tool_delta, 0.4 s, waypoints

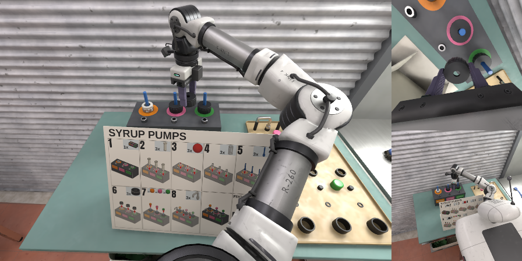R -25 341 514, 1 100 0, 46 0 89, 52. Base. Camera 567, 0 69 72, 100 0 0

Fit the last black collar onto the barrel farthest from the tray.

R659479469499501450490 B500500500
